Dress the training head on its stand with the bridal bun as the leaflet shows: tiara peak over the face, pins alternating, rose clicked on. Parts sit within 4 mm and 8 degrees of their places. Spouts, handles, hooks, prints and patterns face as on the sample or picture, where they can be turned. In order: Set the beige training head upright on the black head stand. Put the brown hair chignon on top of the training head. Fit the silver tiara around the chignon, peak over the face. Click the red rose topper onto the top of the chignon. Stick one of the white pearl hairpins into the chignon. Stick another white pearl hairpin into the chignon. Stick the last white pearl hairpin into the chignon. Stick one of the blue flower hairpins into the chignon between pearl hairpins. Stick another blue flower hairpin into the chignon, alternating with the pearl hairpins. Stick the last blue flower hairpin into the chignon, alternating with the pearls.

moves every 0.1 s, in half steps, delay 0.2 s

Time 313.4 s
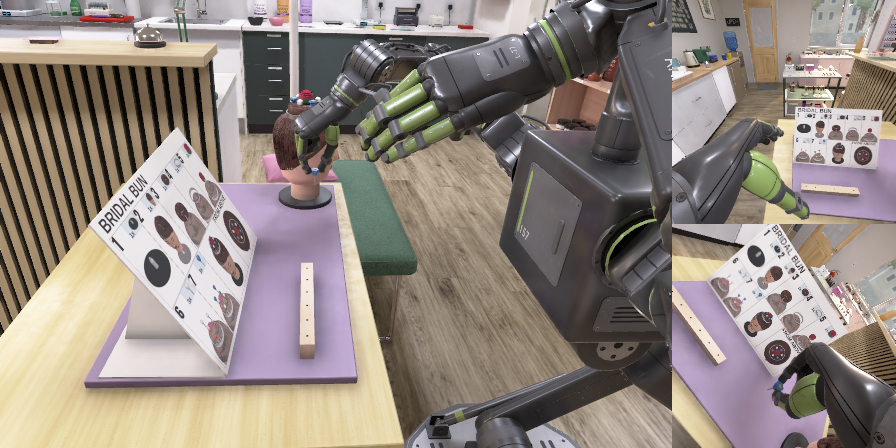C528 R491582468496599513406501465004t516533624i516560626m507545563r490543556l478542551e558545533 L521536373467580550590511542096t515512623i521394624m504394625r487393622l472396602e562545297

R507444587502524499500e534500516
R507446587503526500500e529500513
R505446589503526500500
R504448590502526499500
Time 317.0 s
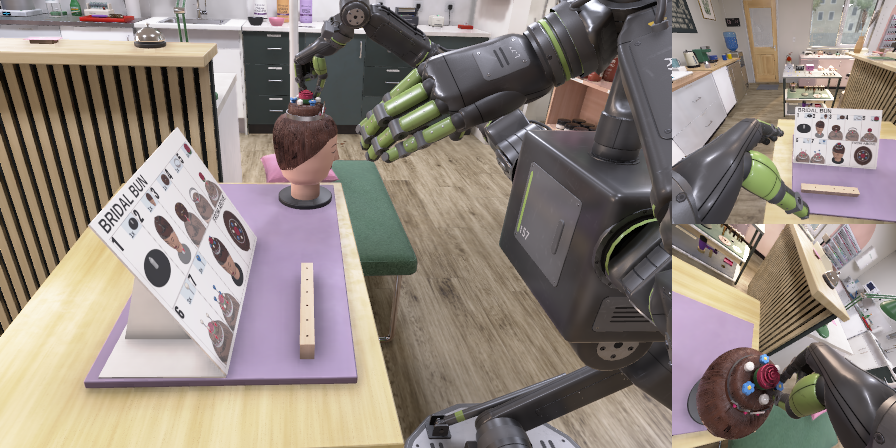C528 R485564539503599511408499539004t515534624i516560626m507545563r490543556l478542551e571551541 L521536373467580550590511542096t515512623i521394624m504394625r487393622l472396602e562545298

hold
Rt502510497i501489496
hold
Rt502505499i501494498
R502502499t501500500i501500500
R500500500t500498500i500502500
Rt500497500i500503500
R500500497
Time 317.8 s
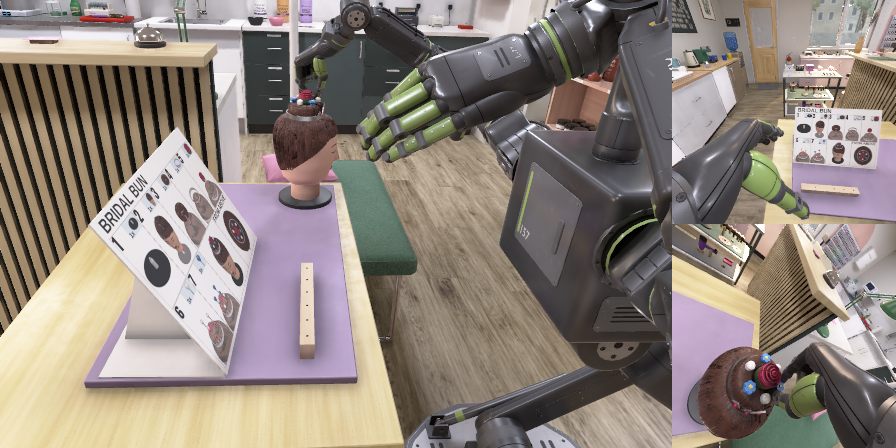C528 R485564539503599511408499539004t515533624i516561626m507545563r490543556l478542551e571551542 L521536373467580550590511542096t515512623i521394624m504394625r487393622l472396602e562545298

Rt500498500
R500490497
R500478500t500498500
R502468499t500499500m500499503r500498502l500499502
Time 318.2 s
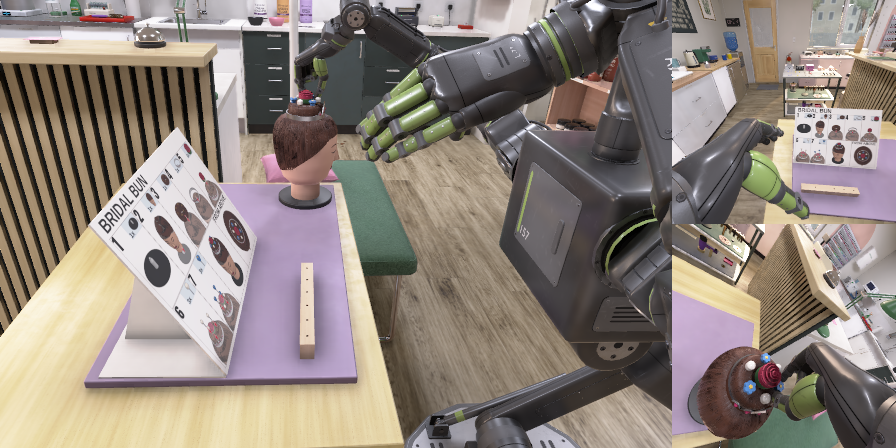C528 R485564539504599511408499539008t515531624i516563625m507545563r490543556l478542551e571551541 L521536373467580550590511542096t515512623i521394624m504394625r487393622l472396602e562545298

R500468497m500498504r500499504l500499503
R500476497m499499507r500498507l501498506
R502486499m499500505l500500504
Rm500500503r500500504l500500502
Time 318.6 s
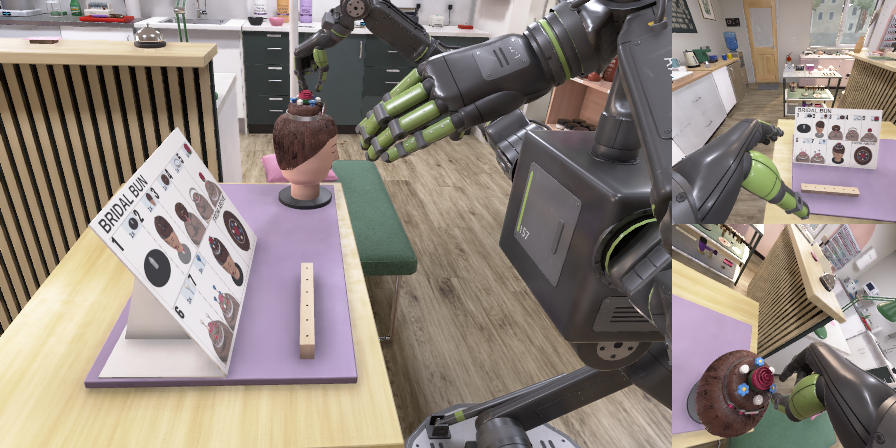C528 R485559539504599511408499539009t515530624i516564626m507543566r490542558l478541553e570548540 L521536373467580550590511542096t515512623i521394624m504394625r487393622l472396602e562545298

R500498497m500500502r500500502l500500502
R500498497m500500502r500500502
Rm500500502
Rm500500502r500500502l500500502
R500496497m500500502r500499501
Rm500500502r500499501l501500501
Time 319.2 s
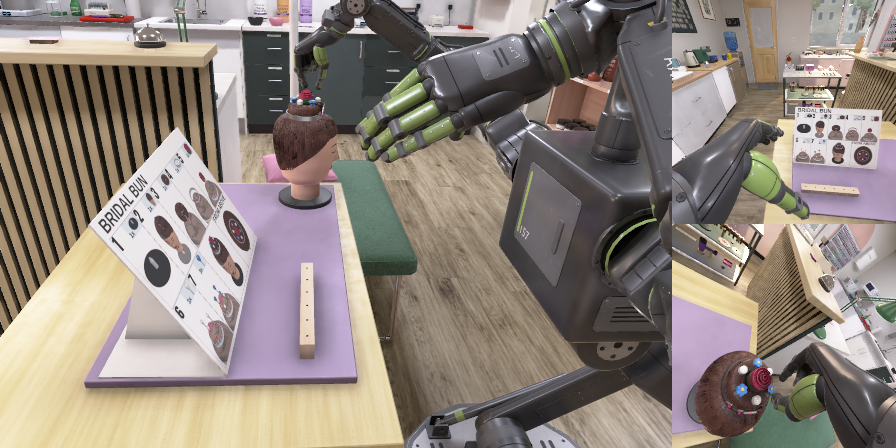C528 R485558539504599511408499539009t515530624i516564626m506543572r490541565l478540558e569548540 L521536373467580550590511542096t515512623i521394624m504394625r487393622l472396602e562545298

R500498497l501499501
hold
hold
R501484494t500493501i499506500
R499472486498500501500t500482501i499518500
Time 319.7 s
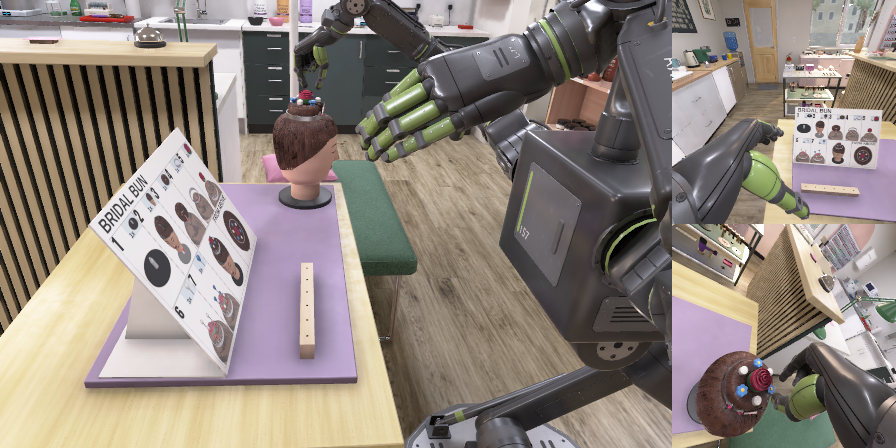C528 R484558539504599511408499539009t515530624i516564626m507543574r490540566l479539560e569548540 L521536373467580550590511542096t515512623i521394624m504394625r487393622l472396602e562545298

R495470465497500505500t500480500i499519500
R489474445492498509500
R484480423489498512500e492484491
R481486410486500514500t500498500e492484491
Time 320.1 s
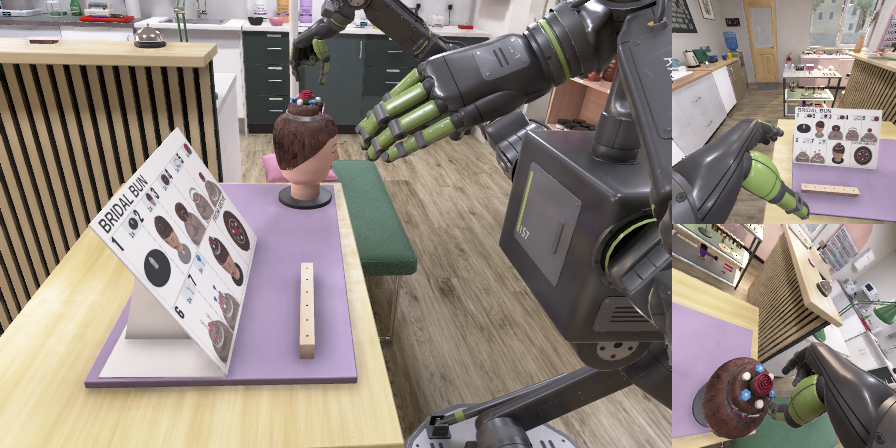C528 R483553534501600509408497539034t515513625i515581626m507543574r490540566l479539560e568545538 L521536373467580550590511542096t515512623i521394624m504394625r487393622l472396602e562545298

R482490401485498517500e491490492
R481492397484498518500e490492490
R481492397483498517500e484490487
R480492400483498517500e483488485
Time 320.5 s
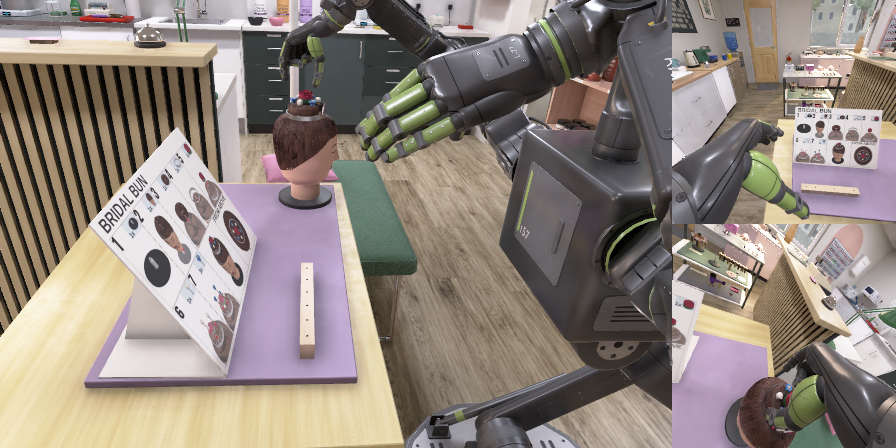C528 R479551514490599499408491538039t515509624i515584626m507543574r490540566l479539560e566543536 L521536373467580550590511542096t515512623i521394624m504394625r487393622l472396602e562545297

R482492409486498514500
R485492422489498512500
R489494442492498509500
R492498462
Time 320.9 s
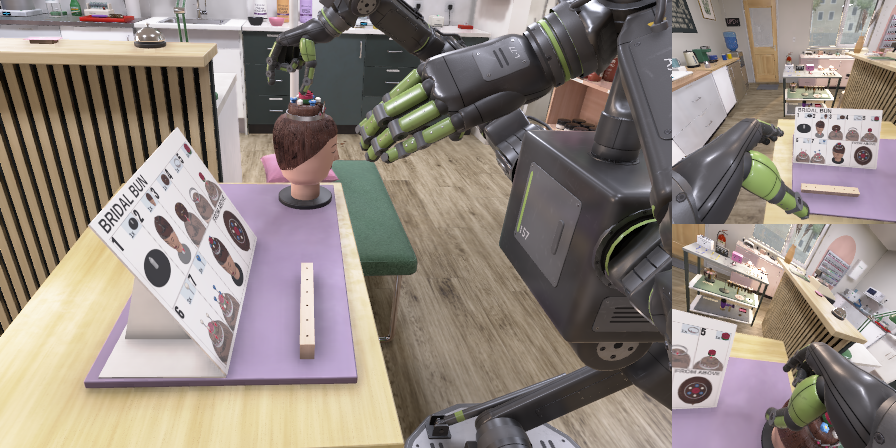C528 R474549493479597488409485538039t515509624i515584626m507543574r490540566l479539560e562540533 L521536373467580550590511542096t515512623i521394624m504394625r487393622l472396602e562545298

R496498483497500503500
hold
hold
hold
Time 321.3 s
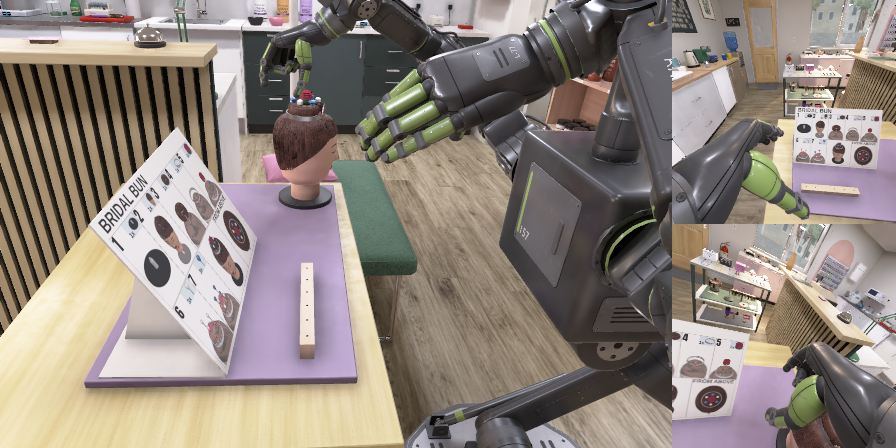C528 R472549486476596484409483539039t515509624i515584626m507543574r490540566l479539560e559538531 L521536373467580550590511542096t515512623i521394624m504394625r487393622l472396602e562545298

hold
R503498500
hold
hold
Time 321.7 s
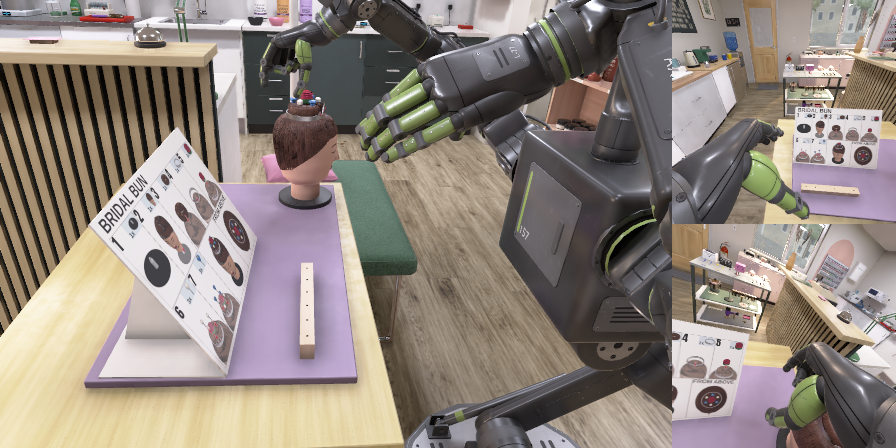C528 R473549486476596484409483538039t515509624i515584626m507543574r490540566l479539560e560539531 L521536373467580550590511542096t515512623i521394624m504394625r487393622l472396602e562545298

hold
hold
hold
hold
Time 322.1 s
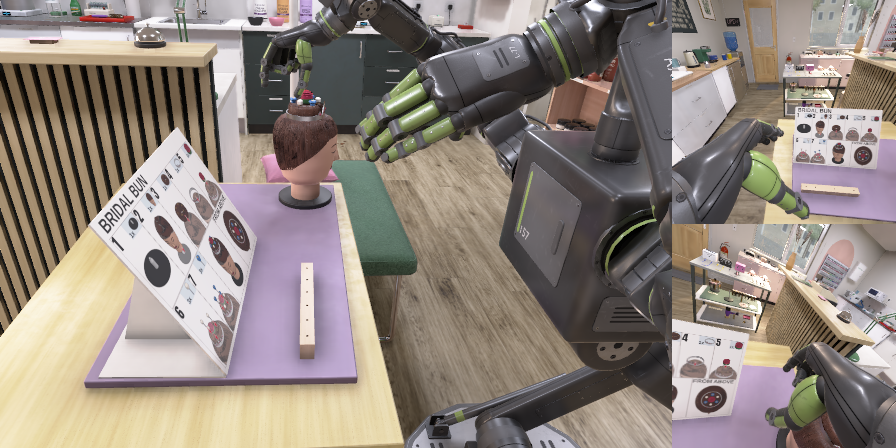C528 R473549486476596484409483538039t515509624i515584626m507543574r490540566l479539560e560539531 L521536373467580550590511542096t515512623i521394624m504394625r487393622l472396602e562545298

done
